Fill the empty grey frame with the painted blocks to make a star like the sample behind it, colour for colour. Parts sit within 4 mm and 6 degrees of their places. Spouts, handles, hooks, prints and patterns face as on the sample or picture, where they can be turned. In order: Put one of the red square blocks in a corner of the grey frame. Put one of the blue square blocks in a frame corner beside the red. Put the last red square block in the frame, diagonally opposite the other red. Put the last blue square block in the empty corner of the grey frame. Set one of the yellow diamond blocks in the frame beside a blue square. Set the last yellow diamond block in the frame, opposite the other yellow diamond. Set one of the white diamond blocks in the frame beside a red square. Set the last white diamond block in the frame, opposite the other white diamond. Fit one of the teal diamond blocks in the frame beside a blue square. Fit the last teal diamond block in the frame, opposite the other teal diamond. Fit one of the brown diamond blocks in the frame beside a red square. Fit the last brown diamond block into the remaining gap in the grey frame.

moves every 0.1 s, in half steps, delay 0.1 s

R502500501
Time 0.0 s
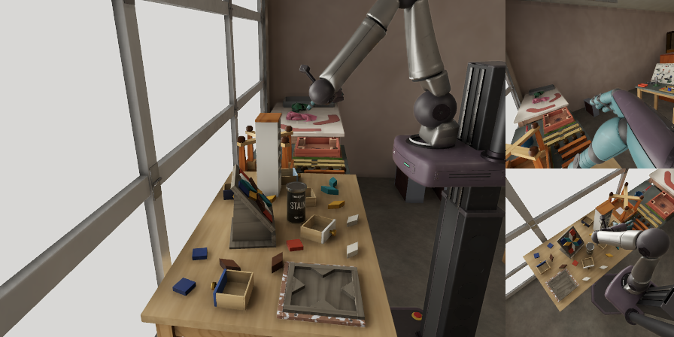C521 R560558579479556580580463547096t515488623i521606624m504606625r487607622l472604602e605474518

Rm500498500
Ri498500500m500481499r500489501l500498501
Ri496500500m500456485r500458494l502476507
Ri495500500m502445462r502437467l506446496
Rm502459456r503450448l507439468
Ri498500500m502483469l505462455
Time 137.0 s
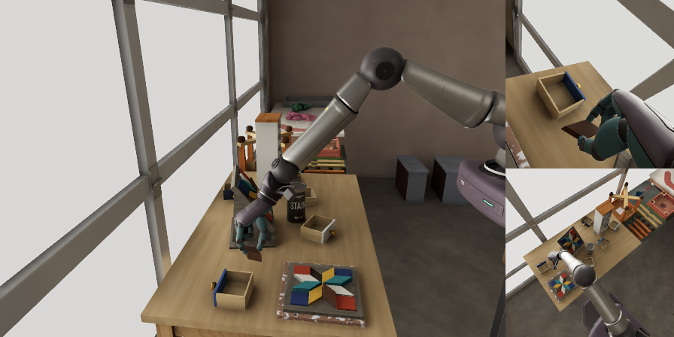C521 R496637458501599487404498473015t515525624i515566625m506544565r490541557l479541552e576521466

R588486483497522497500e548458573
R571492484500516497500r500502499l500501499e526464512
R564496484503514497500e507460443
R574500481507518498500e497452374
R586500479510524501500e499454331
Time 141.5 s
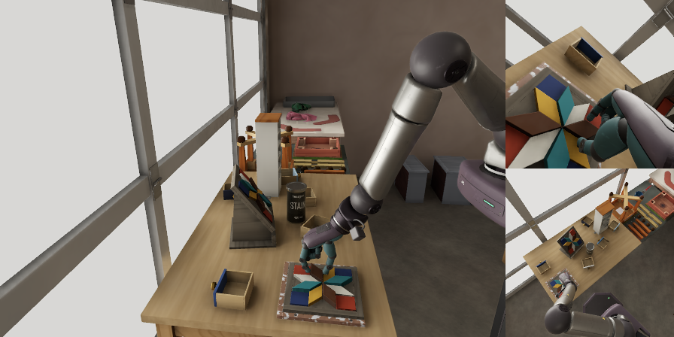C521 R536647446499600502401499516020t515522624i515570625m506545563r490543556l478542551e585514418

R502478501t500489500m500499508r500498507l501498506
R503462503m500500506l501499503
R503450503m500501504r500500504l500500503
R503430503r500500502l500500502
R502414501r500500502l501499502
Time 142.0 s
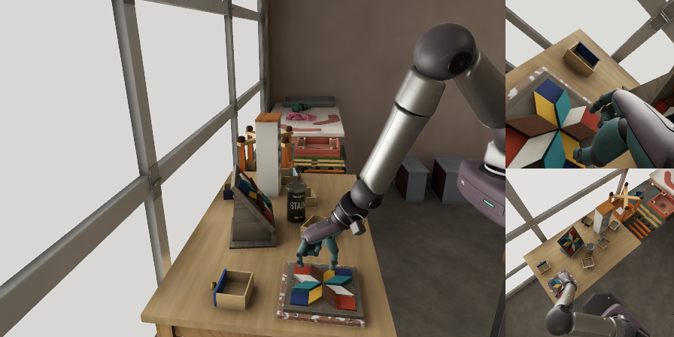C521 R536642446499600502401499516043t515507625i515587625m506543573r490541563l478540557e587509420

R502406501m500500501l501499502
R503410503r500500502
R503426503
R503446503
R502468501
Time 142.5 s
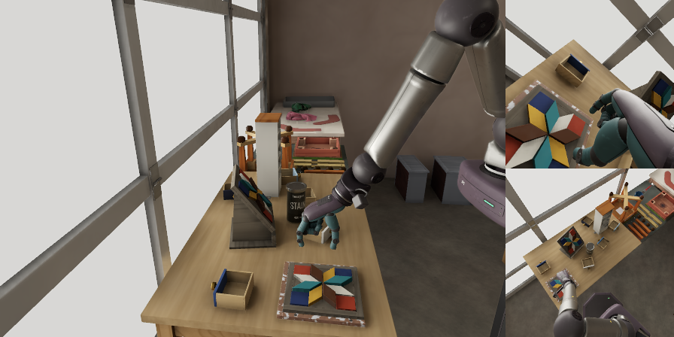C521 R536626446499600502401499516043t515507625i515587625m506544574r490541566l479539559e598495424

hold
hold
hold
hold
hold
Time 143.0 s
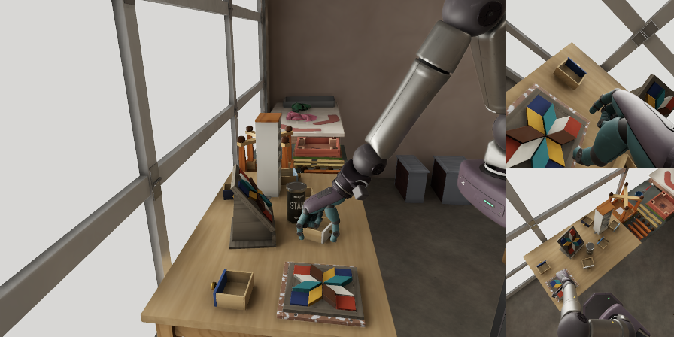C521 R536622446500600502401499516043t515507625i515587625m506544574r490541566l479539559e600492426

hold
hold
hold
hold
hold
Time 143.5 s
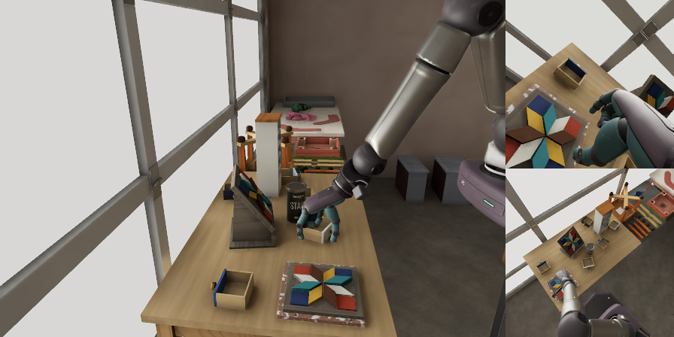C521 R536622446500600502401499516043t515507625i515587625m506544574r490541566l479539559e600492426

done
